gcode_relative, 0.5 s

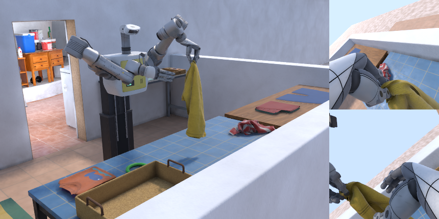R 585 -112 486, 49 83 -26, 86 -50 0, 54, tips 13 16 134, 25 86 135, 6 86 136, -11 87 131. L 661 -5 542, 0 1 -100, -48 -88 0, 0, tips 17 -43 134, 26 -55 136, 4 -52 135, -11 -51 131. Base. Camera 1850 -1432 810, -68 68 -28, 71 70 -3

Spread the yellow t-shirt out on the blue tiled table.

T1 G91 G1 X19.6 Y41.4 Z-12.2 A0.0 B0.0 C0.0 S39.0
T1 M100 (thumb) 0.7 4.1 0.0
T1 M100 (index) 0.0 -3.9 0.0
T1 M100 (middle) 0.2 -3.2 0.1
T1 M100 (ring) 0.0 -4.9 0.0
T2 G91 G1 X0.2 Y0.3 Z-0.1 A0.0 B0.0 C0.0 S0.5
